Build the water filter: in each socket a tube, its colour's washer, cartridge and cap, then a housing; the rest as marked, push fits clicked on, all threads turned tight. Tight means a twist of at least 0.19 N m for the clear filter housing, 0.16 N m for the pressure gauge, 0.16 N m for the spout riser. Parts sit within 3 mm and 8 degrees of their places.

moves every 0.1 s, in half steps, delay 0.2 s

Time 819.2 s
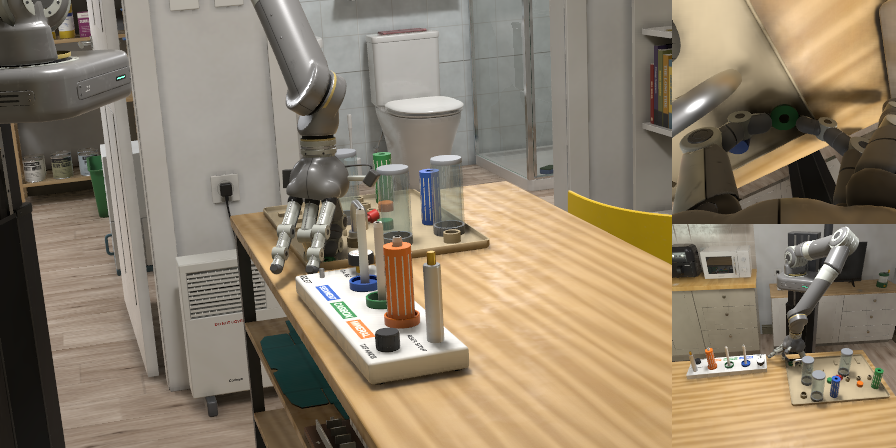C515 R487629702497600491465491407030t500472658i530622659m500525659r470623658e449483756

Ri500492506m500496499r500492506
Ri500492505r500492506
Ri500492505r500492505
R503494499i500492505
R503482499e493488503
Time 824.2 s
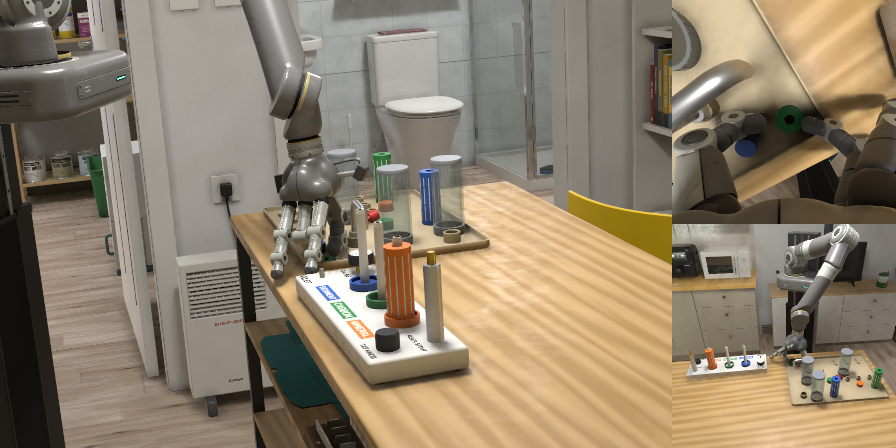C515 R488630705511599492461497408041t500467658i530625657m500531660r470625657e448480756

Rt500505500
Rm500502501
Rt500503500
hold
Rt500499499i500499500m500499500r500499501
Rt500500499i500496504m500496500r500493505
Ri500493506r500493506
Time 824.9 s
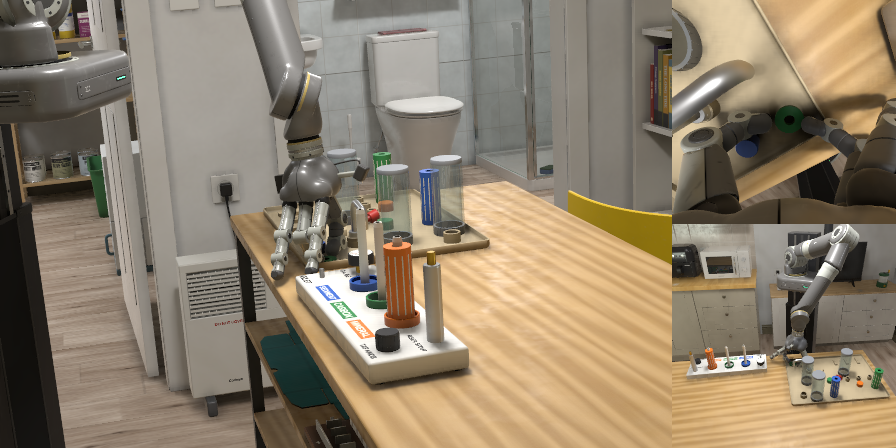C515 R488630705511599492461497408036t500473658i530624657m500532659r470625657e448480756

Ri500492506m500496499r500492506
Rt500501500i500492506m500497500r500492506
Ri500492506m500497500r500492506
Rt500502499i500492505r500492505
Ri500492505m500497500r500492505
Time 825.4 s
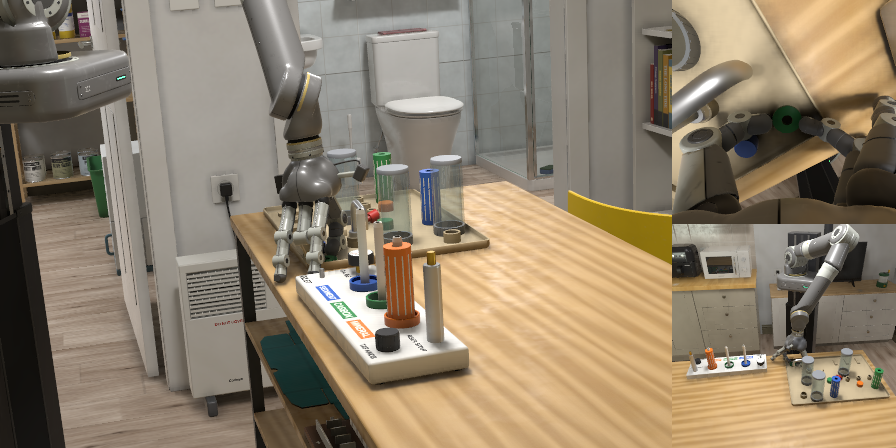C515 R488630705511599492461497408033t500473657i530614665m500529658r470614665e448480756

R502502501501500498500i500493504r500492505
Rt500502500i500492504r500492505
Rm500498500r500492505
R500500500500500500500m500498500r500492505
Rt500502500m500497500r500492505
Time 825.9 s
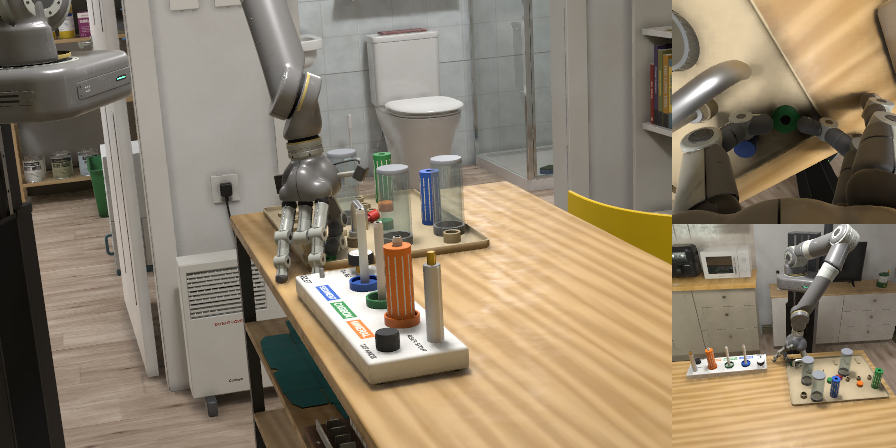C515 R488630704511599491461496408029t500475657i530602672m500526659r470611668e447480756

Rm500497499r500492505
hold
Rt500503499m500496499
hold
R502492501r500494503
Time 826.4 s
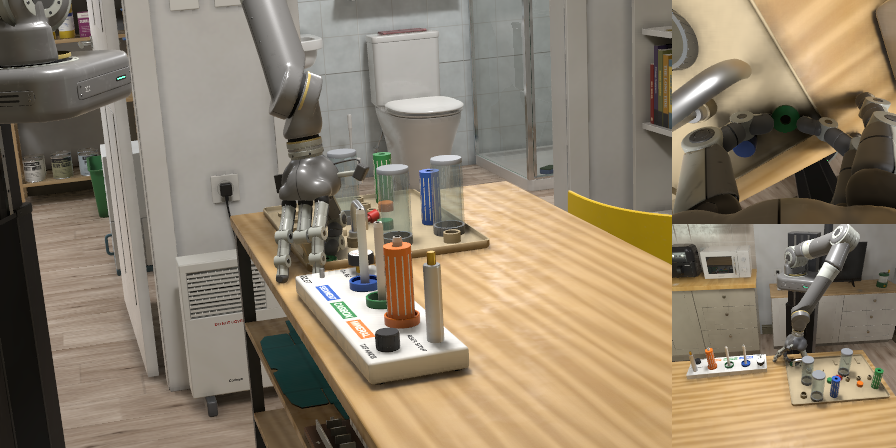C515 R488629704511599490461495408028t500475657i530600673m500526659r470608670e447480756

R502480501
R502456497r500495503
R503434492503502499500t500501500i500503499m500498499r500501500
R505416477502504501500i500506497r500504498
R511406457502506501500i500507496r500506497
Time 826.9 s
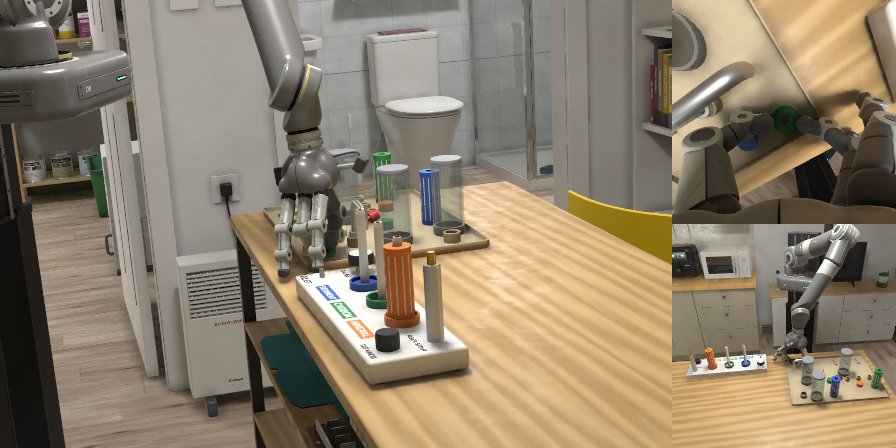C515 R488622704511599491461496408028t500475657i530600673m500526660r470602673e444471754

R518410436502506501500t500502499m500497499r500505497e490448465
R522422416501508503500r500502498e504466462
R525440404502510504500i500499501m500496499e522480452
R529452394502510504500t500503499i500497502r500497501
R529462390501508503500i500495503m500497499r500496503
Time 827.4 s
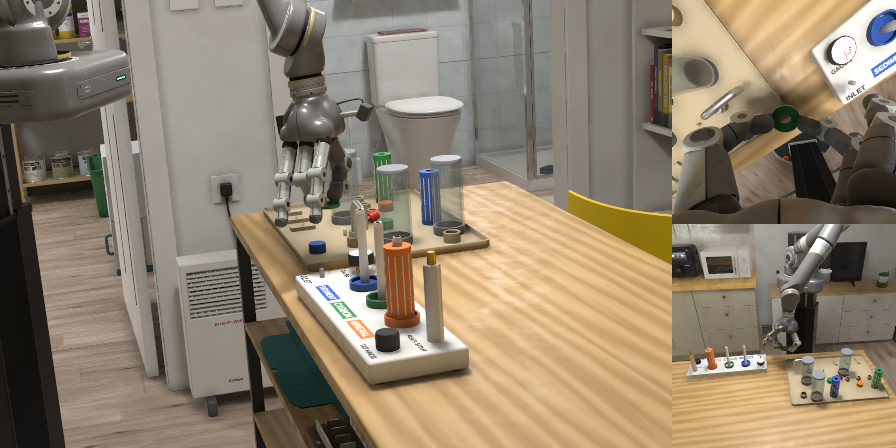C515 R493599688510599492455497411028t500475658i530608669m500526660r470607670e443458744

R530470388502508501500t500502499i500498501m500498499r500498501
R530476388503508502500i500502499r500501499
R529478387502508501500i500504498r500504498
R529478387502508501500i500505497r500505498
R529476390502508501500e538526431
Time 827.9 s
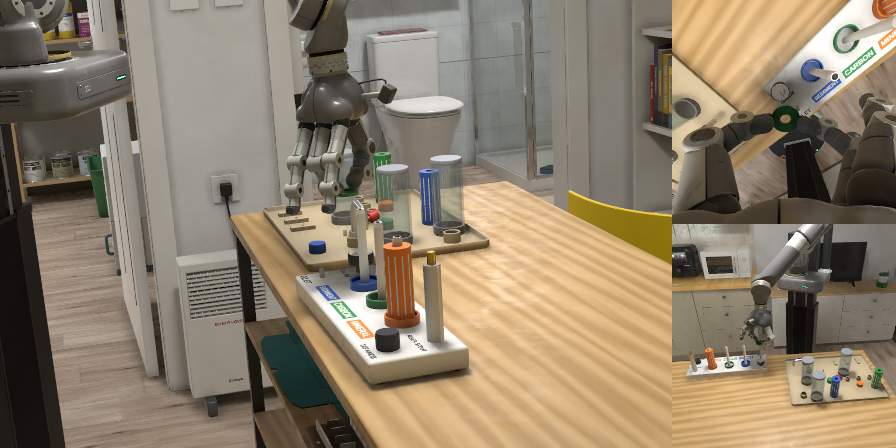C515 R501590657507600494448498415028t500475658i530605671m500526660r470605671e455460724

R529478394500508500500
R528482403500506500500r500502498
R520478422i500501499r500503497
R512472446500502500500r500502498
R506482473r500499500
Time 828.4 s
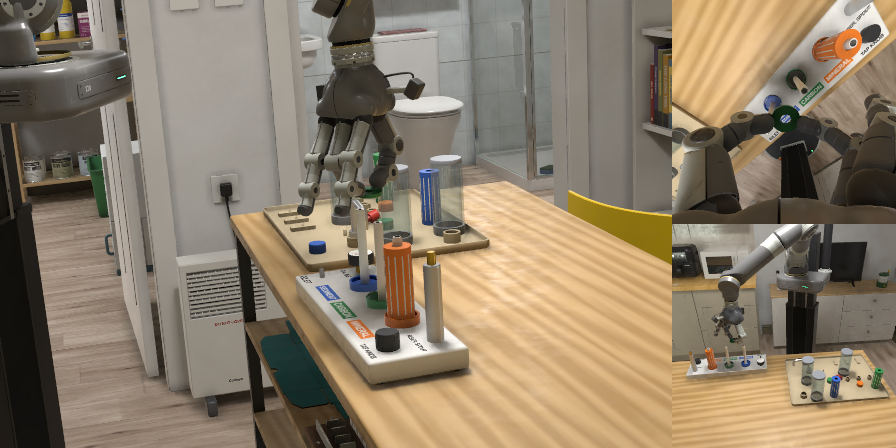C515 R508584629505600495442498418028t500475658i530609668m500526660r470610668e463466706

R503500492
R502512501
R499512502
R500508500
hold
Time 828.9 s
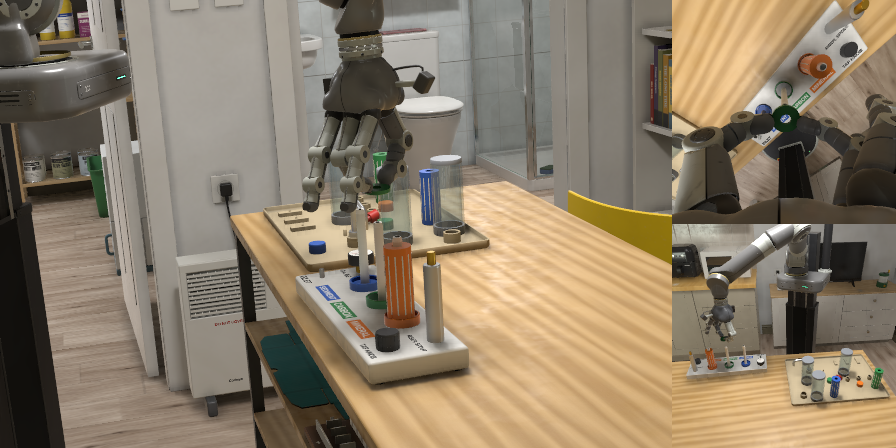C515 R510583624505600495442498419028t500475658i530610668m500526660r470610668e464467703

R500500500
hold
R500500500
R500514500
R500532500
R500540500
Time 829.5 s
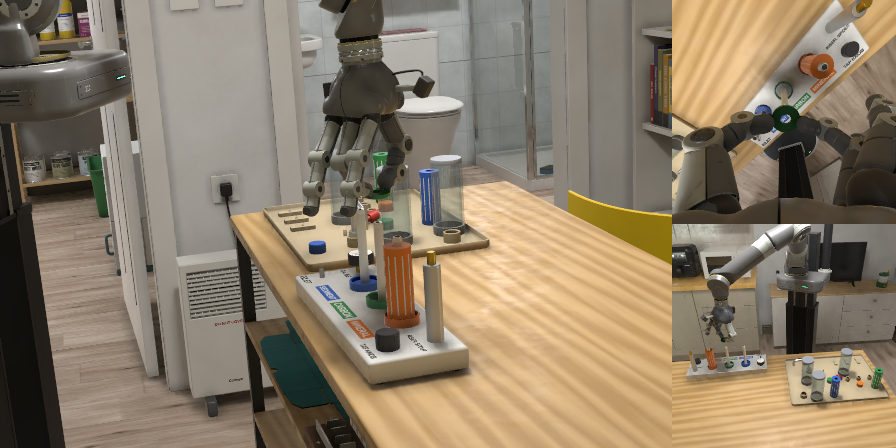C515 R510584623505600494442498419028t500475658i530610668m500526660r470610668e464468703

R499538502
R497530501
R498526499
R500534500
R500544500
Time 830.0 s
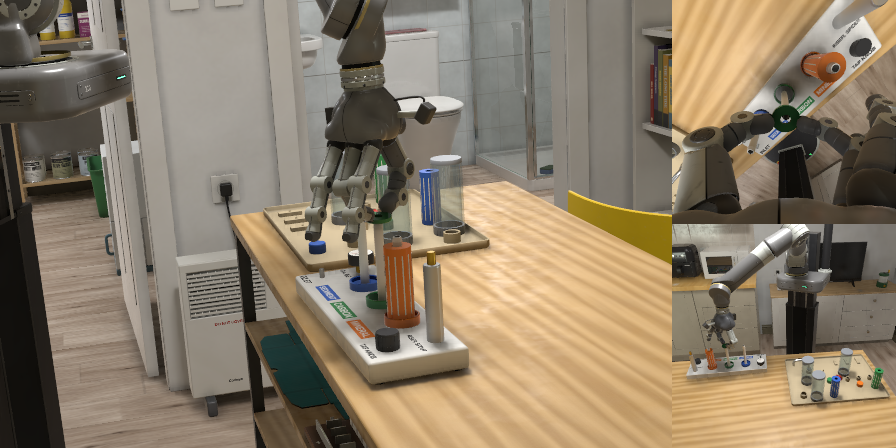C515 R509593624505600495442498419028t500475658i530610668m500526660r470610668e467473701

R500560500
R500578500e518550490
R500580500e518554490
R500572500e514546490
R500550500i500499501m500496498r500500501e508530491
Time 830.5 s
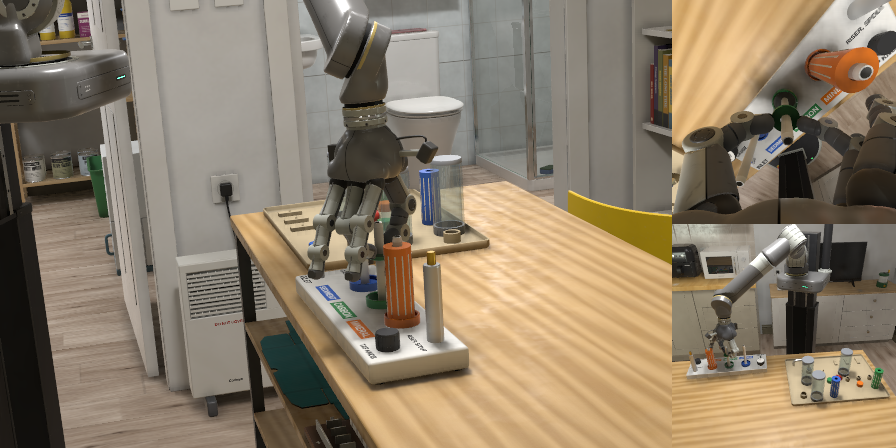C515 R509610623504600495442498419028t500475658i530610668m500526660r470610668e471484698

R500532500i500498502r500498502e505520496
R500516500i500496503r500496503
Ri500498501m500497499r500498501
Rt500501500i500500499r500500499
Ri500502499r500502498
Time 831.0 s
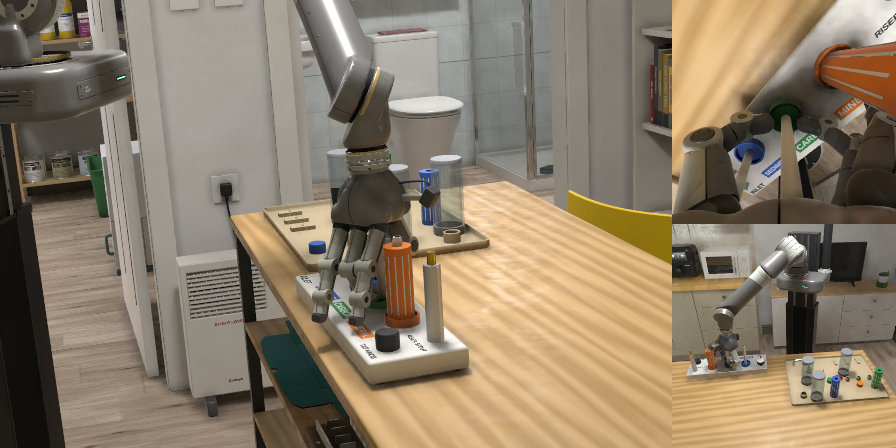C515 R509620624505600495442498419028t500475657i530608670m500527660r470608670e473489697

Ri500502499m500498499r500502499
R500500500i500500501m500499500r500501500
R500498500t500499500i500498501m500501500r500498501
Rt500498500m500502500
Rt500496500m500504500
Rt500491500i500508494m500505500r500509495
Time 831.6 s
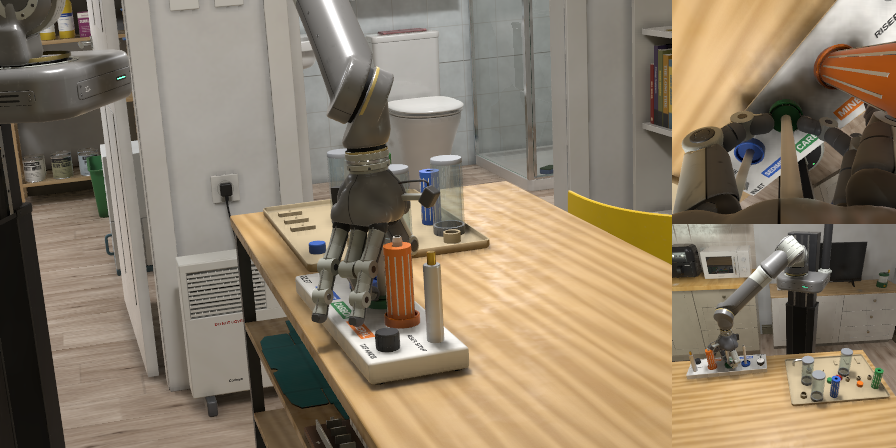C515 R509620624505600495442498419028t500475657i530608670m500527660r470608669e473489697

Ri500513491r500511493
Ri500512492r500512491
Ri500509494
R500496500t500498501i500505496r500505496
R500478500i500503497
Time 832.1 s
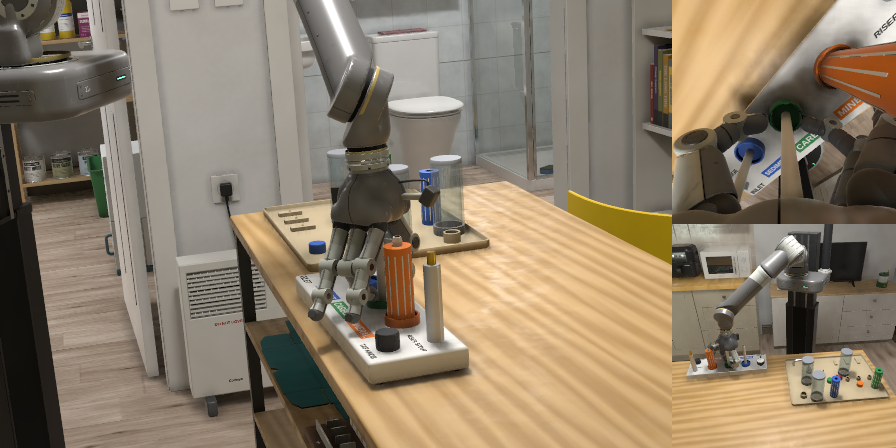C515 R509620624505600495442498419042t500467657i530620661m500532660r470616665e473489697

R500454500r500505496
R500426500i500504497r500505496
R498408503r500505496
R502396511500498500500i500503497r500504496
R507400529502492501500t500499500m500502500
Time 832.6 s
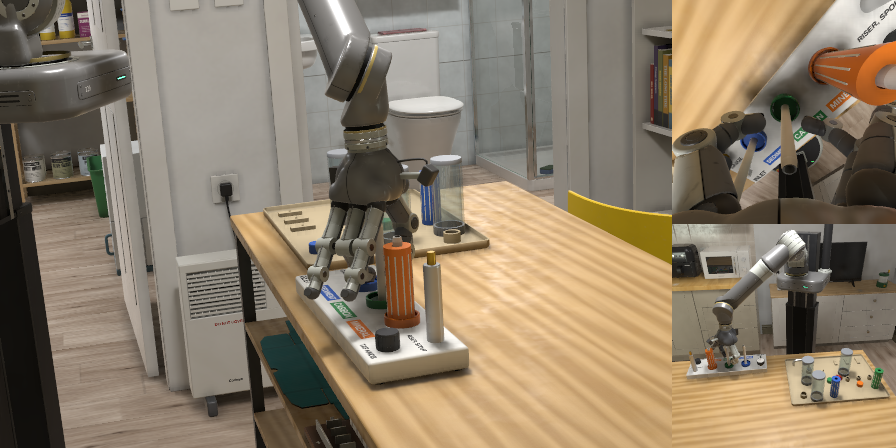C515 R509607624505600494442498419044t500465658i530623659m500532660r470621660e469479700

R514424559501482503500e471448548
R518452589501472503500e473462559
R522480608501462503500t500499500e475470560
R525496615501454503500e477476554
R526504617502450504500e476482547
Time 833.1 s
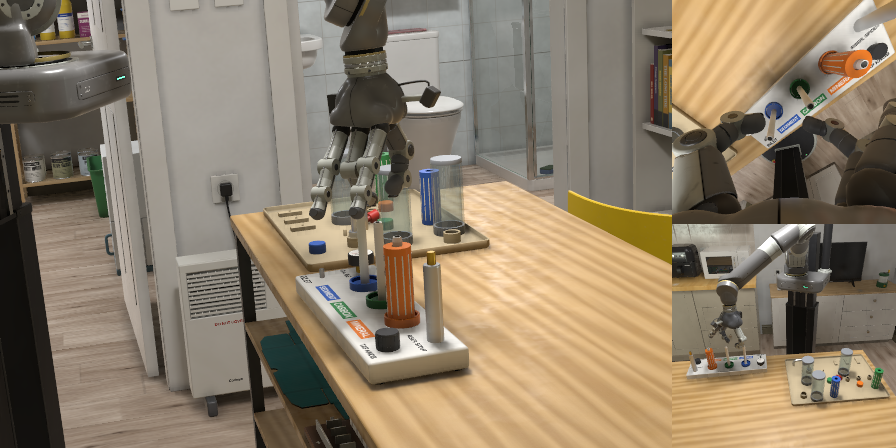C515 R513587639506600495456498410046t500465658i530625657m500534660r470624657e461464713

R526506617501448503500e477484542
R525504619502444501500e478486541
R525504619502440501500
R526504617501440503500
R527504616501440503500
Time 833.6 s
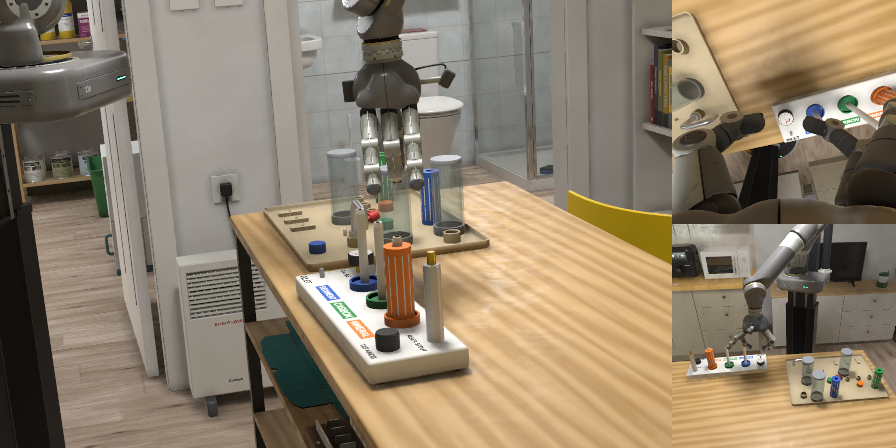C515 R520588672505600498505498400047t500464658i530625657m500534660r470625657e455460725

R527506616501438503500
R526504617501438503500
R524504616499440502500
R524504616499440502500e492514533
R526504617499444502500e495520533
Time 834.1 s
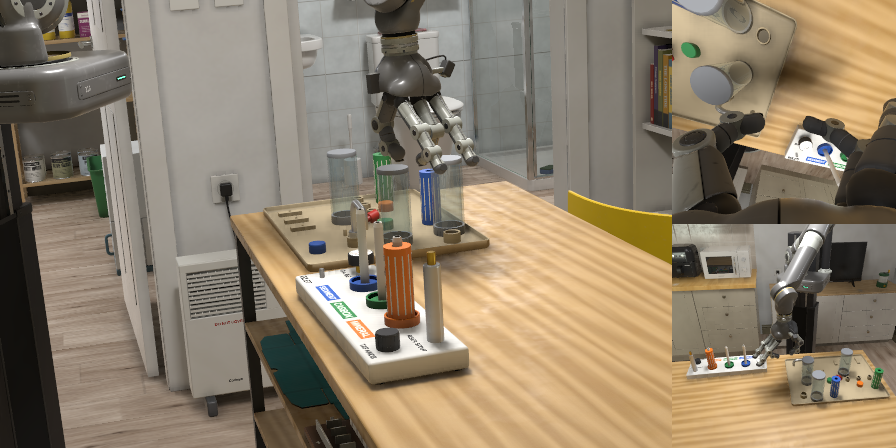C515 R527589704503600500561499421047t500464658i530625657m500534660r470625657e451460734

R525506619500446500500e499522531
R526504617500450500500e499526531
R524506614500456500500e504534531
R524514606500462500500
R520522590500470500500
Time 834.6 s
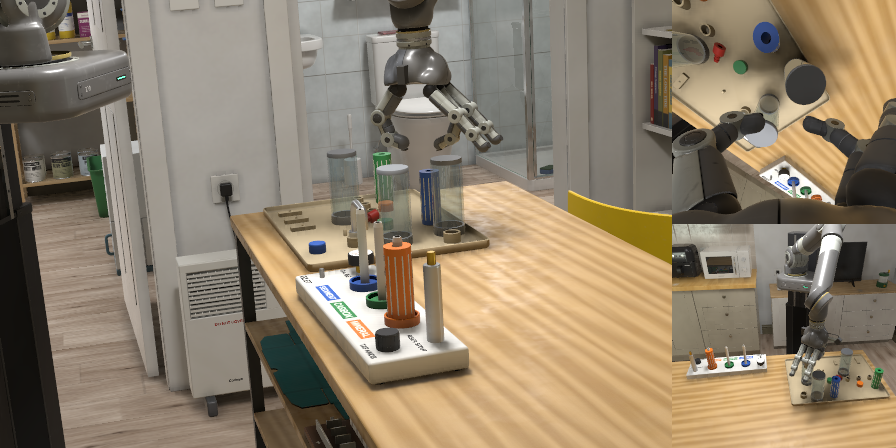C515 R534590737501600500593499462047t500464658i530625657m500534660r470625657e451468743

R513526561500480500500
R506524530501488498500
R502518511503494499500
R501512503
hold
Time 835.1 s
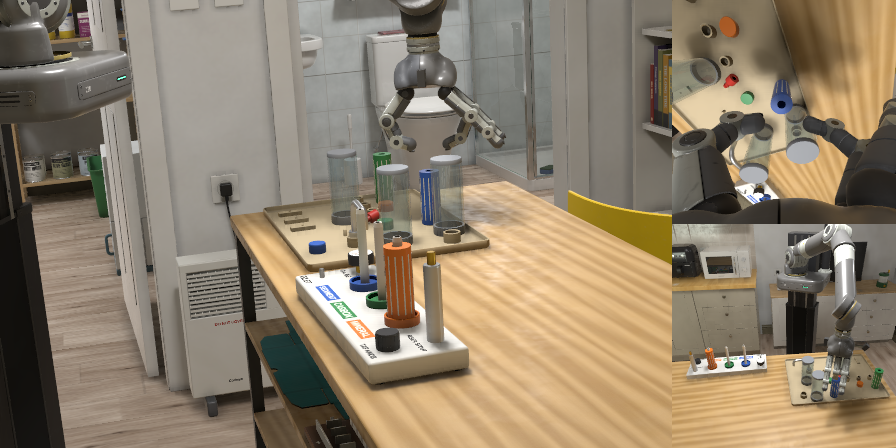C515 R537597755501600500599499483047t500464658i530625657m500534660r470625657e453476747

hold
hold
hold
R501502498
R498518499
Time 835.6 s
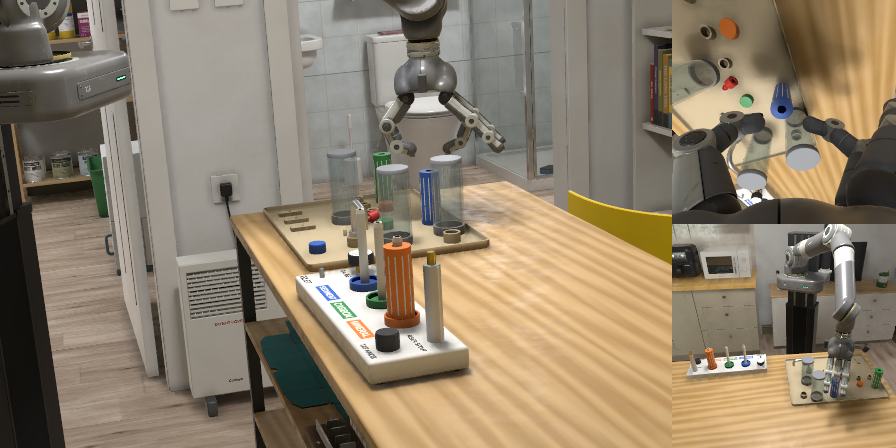C515 R538598755501600500599499483047t500464658i530625657m500534660r470625657e453476747

R497536498
R497546498
R498546499
R498536499
R498524499
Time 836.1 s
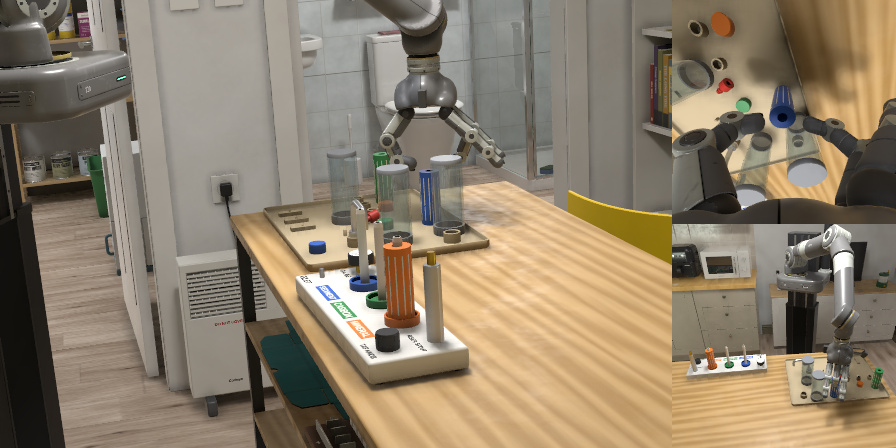C515 R537607755501600500599499483047t500464658i530625657m500534660r470625657e455482747

R501510498
hold
hold
Rt500503500m500496500
Rt500504500m500495500
Rm500495500
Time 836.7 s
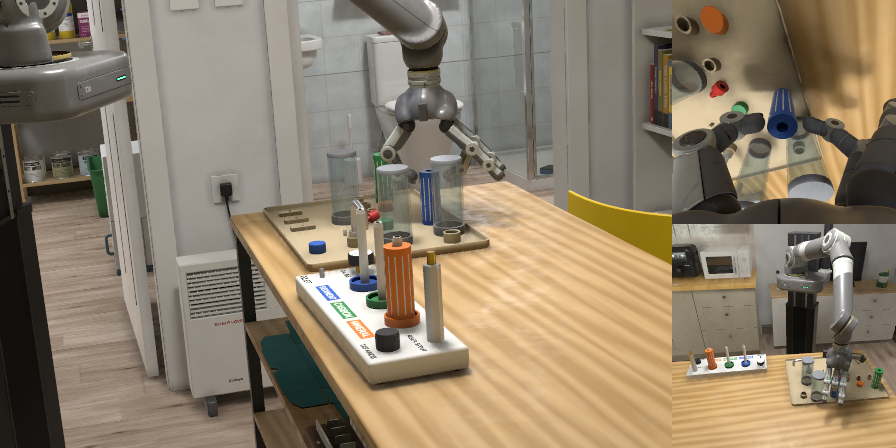C515 R537610755501600500599499483047t500464658i530625657m500534660r470625657e456484747

Rt500506500m500495500
Rm500495500
Rt500505500m500495500
Rm500495500
Rt500499499m500498499
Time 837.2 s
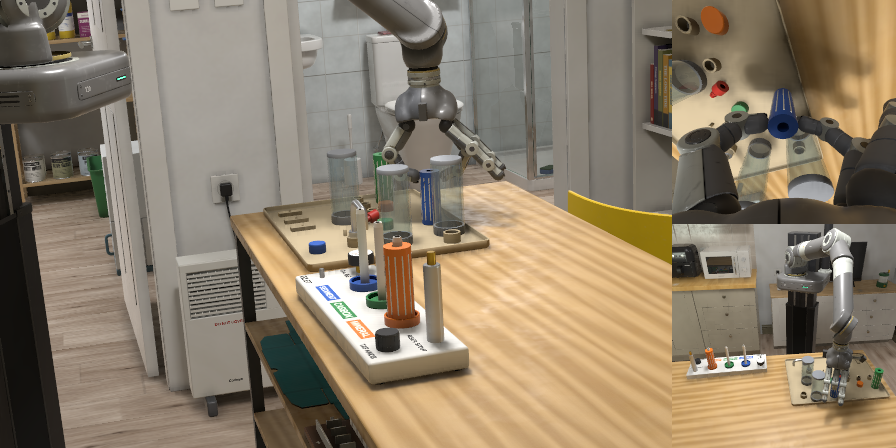C515 R537610755501600500599499483033t500470658i530625657m500526660r470625657e456484747

Rt500501498i500496504m500495498r500496504
Rt500504497i500493506m500492496r500493506
Ri500493506m500492496r500493506
Rt500507498i500492506m500491497r500492506
Ri500492506r500492506
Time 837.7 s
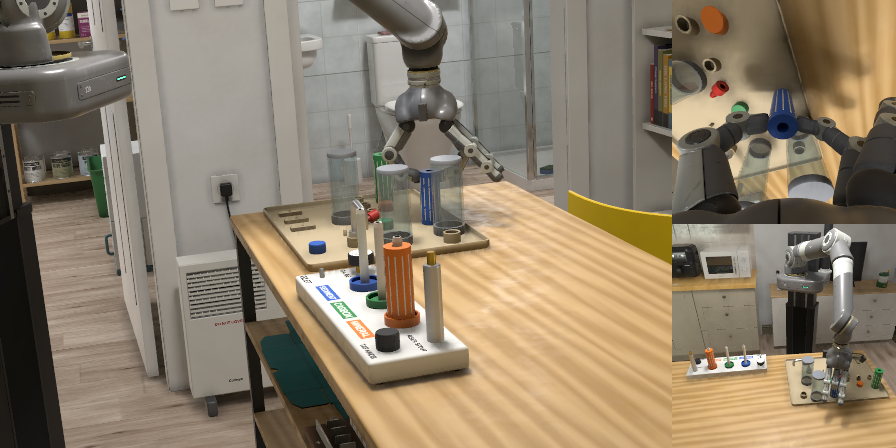C515 R537610755501600500599499483030t500471657i530619662m500524659r470619662e456484747

Ri500492506m500491497r500492506
Ri500492505r500492505
R500498500i500492505r500492505
R500488500i500492505r500492505
R500472500i500492504r500492504
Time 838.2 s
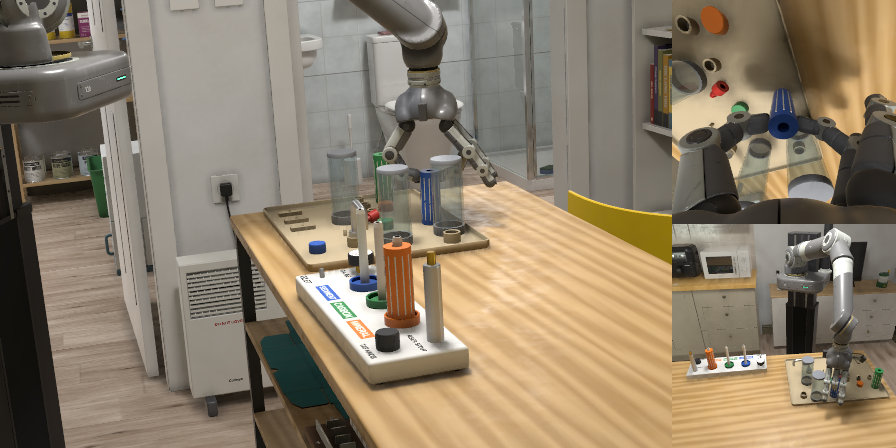C515 R537610755501600500599499483029t500472658i530607670m500524660r470607670e456484747

R498446499
R499422494
R497400486i500496502m500490496r500495502e473440497
R491388477
R488386463
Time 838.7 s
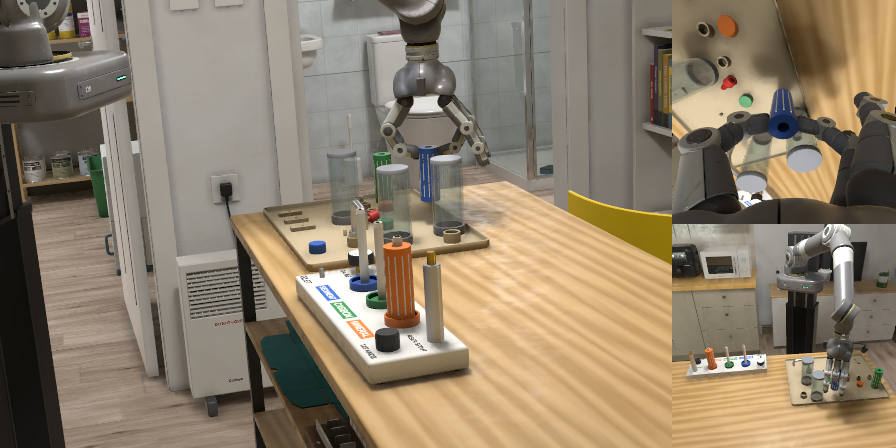C515 R537593753501600501599499483029t500472658i530598675m500524660r470598675e452472746

R483392446
R478408424
R474424409
R470446396499502502500
R468464388e480456458
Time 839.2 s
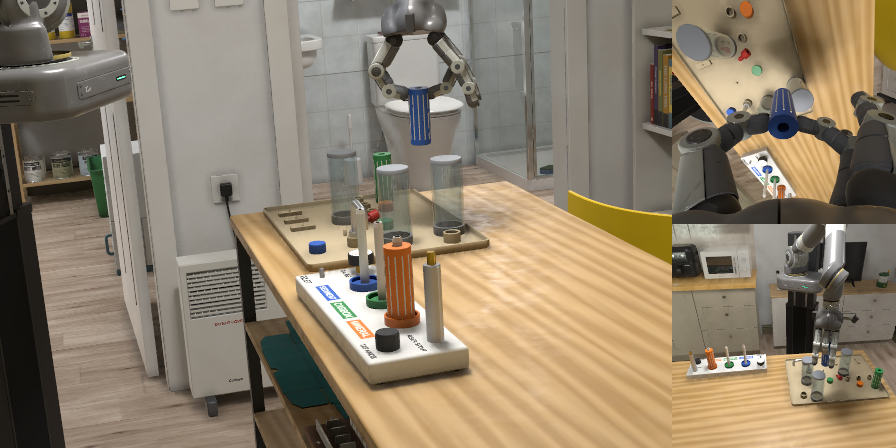C515 R532566737502600501599498483029t500472658i530596676m500524660r470595676e442452737

R467482383e487464458
R464494383e492470454
R465498382e494474451
R465498382e497480450
R464500383e499482451
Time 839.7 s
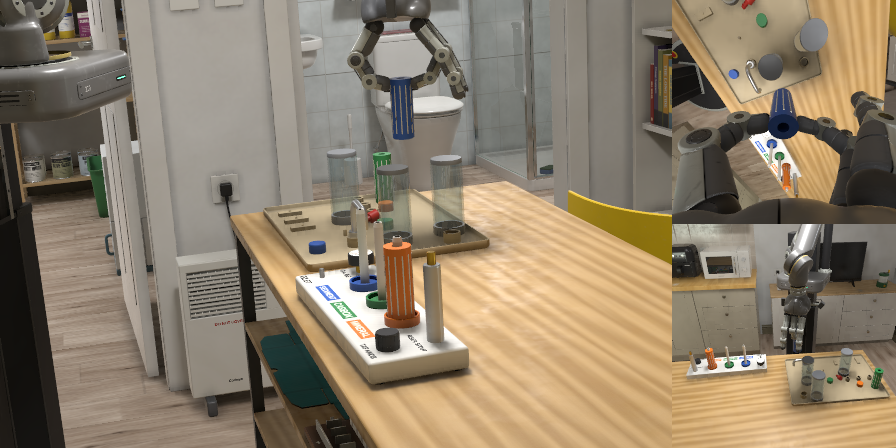C515 R522561705502600501598498482029t500472658i530596676m500524660r470595676e439441723

R464500383e501486451
R466500384e503490452
R467502383500502500500e504494450
R465506382e508498448
R464508383e511502447
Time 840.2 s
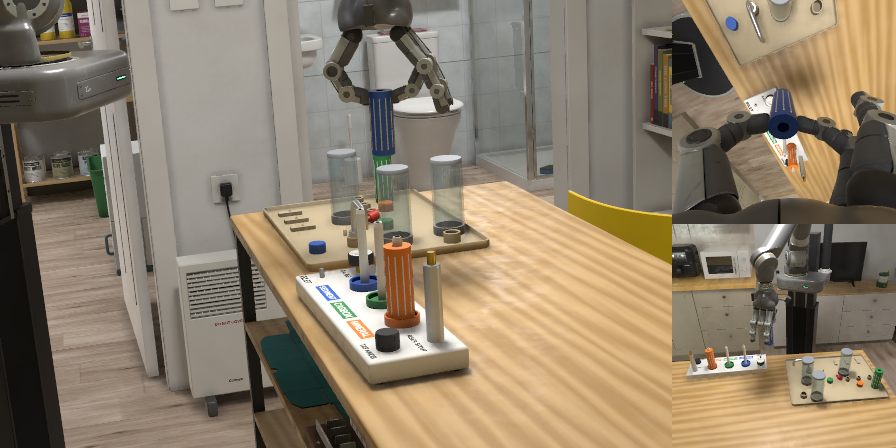C515 R513562672501600501598499482029t500472658i530596676m500524660r470595676e439437709

R468516393
R472524405
R482522433
R490514465
R494510487
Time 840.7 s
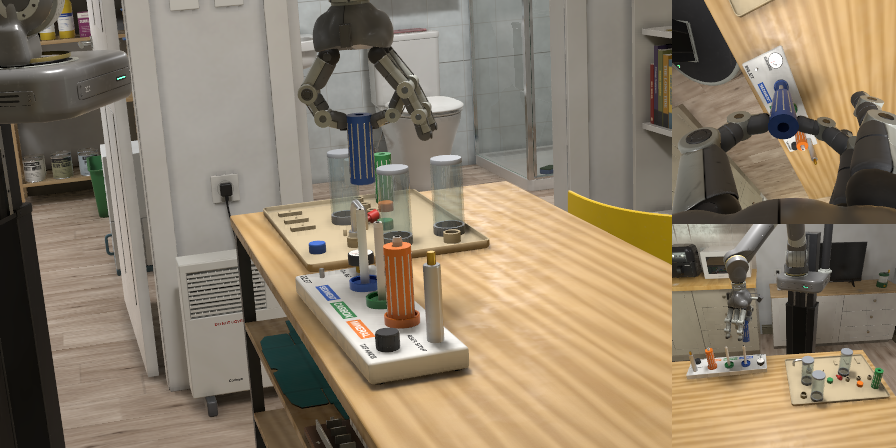C515 R505566645501600501598499482029t500472658i530596676m500524660r470595676e442439696

R498510499
R500512500
R500510500
R500506500
hold
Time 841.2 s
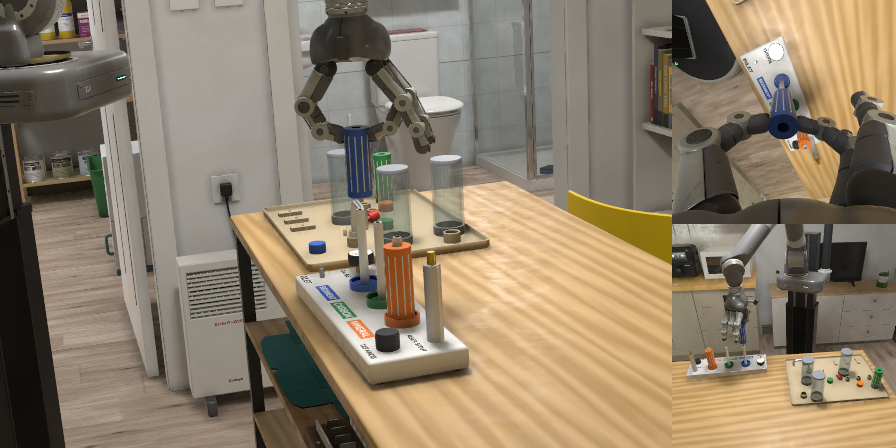C515 R504569643501600501598499482029t500472658i530596676m500524660r470595676e444441695

R500498500
hold
hold
hold
R498512499
R497526498
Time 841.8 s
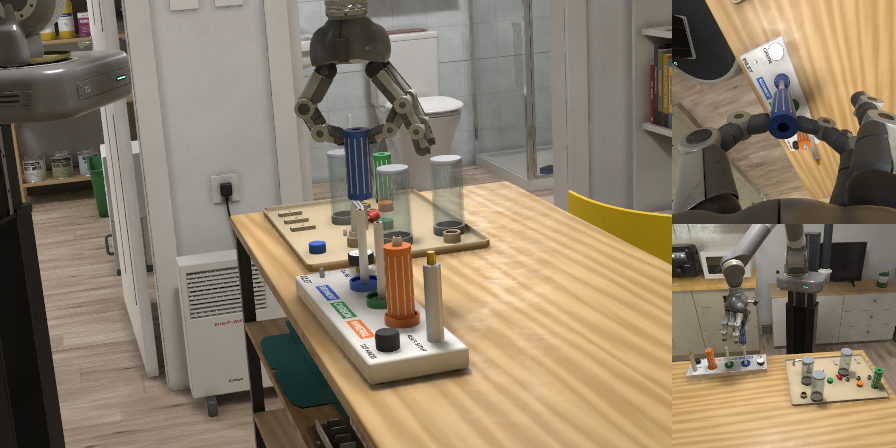C515 R504570643501600501598499482029t500472658i530596676m500524660r470595676e444441695

R497528498
R500528500
R499538502
R500552500
R500572500e534538491
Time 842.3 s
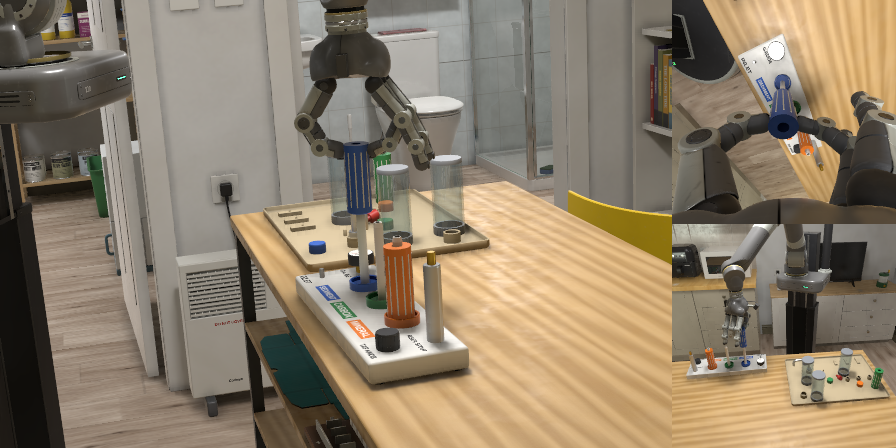C515 R504577643501600501598499482029t500472658i530596676m500524660r470595676e447444693

R500582500e538546489
R500580500
R500568500
R498548499
R499530502
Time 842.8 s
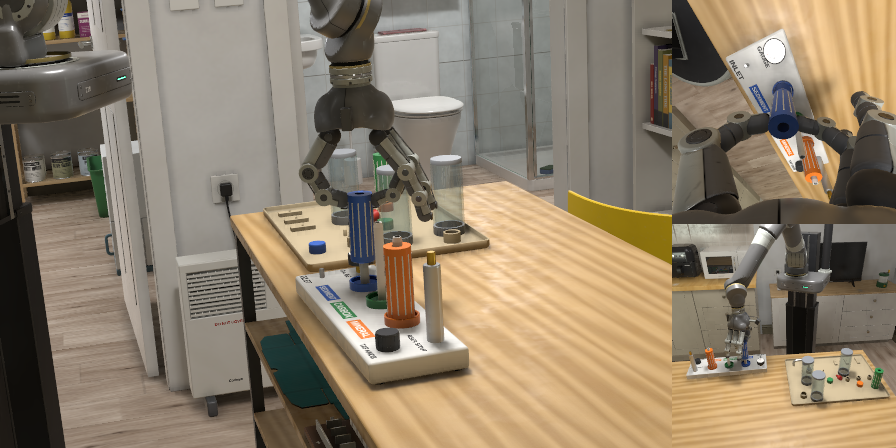C515 R504597643501600501598499482029t500472658i530596676m500524660r470595676e457456689

R500512500
hold
R500504500
hold
Rt500504499i500499500m500493497
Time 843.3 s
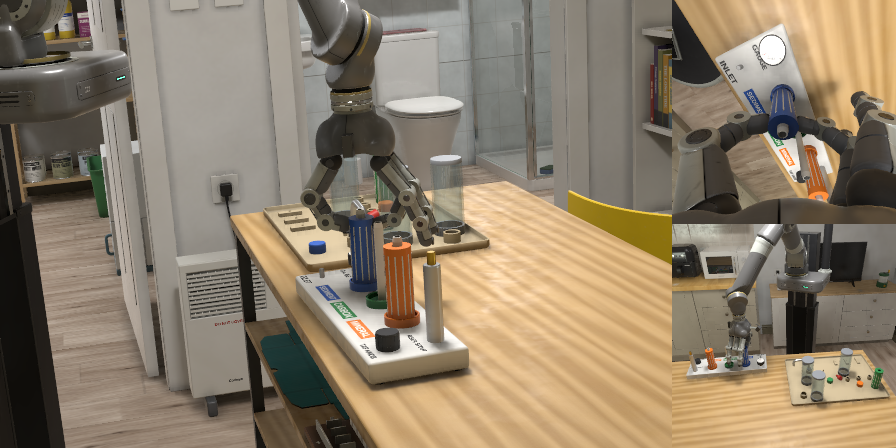C515 R504602643501600501598499482029t500472657i530596676m500524659r470595676e458458688

Rt500501500m500497499
R501502503t500499500i500501500m500501500
Rt500498500i500501500m500502500
Rt500497500m500503500
R500500500t500496500m500504500
Rt500494500i500514492m500507500r500514493
Rt500496501i500517490m500506501r500520489
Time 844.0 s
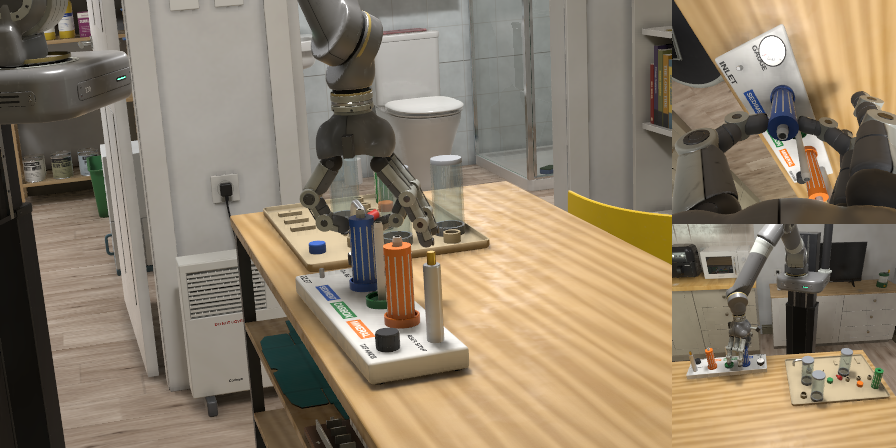C515 R504602643501600501598499482036t500469657i530596676m500527659r470595676e458458688

Ri500516490r500522486
Ri500516489r500515489
R499490502i500513490r500510492
R499470502r500506495
R501458520t500499500i500503497m500501500r500504497
